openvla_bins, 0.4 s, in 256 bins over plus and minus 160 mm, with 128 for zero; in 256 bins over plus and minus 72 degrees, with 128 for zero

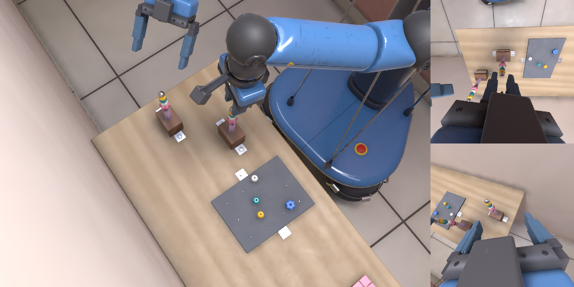R -113 -185 914, -26 83 50, -92 -38 14, 94. L 40 -80 870, -6 32 94, 39 88 -28, 22. Base. Camera 1002, -2 -31 -95

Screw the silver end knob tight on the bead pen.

128 128 128 128 128 128 255 172 118 122 124 107 135 199 128 128 128
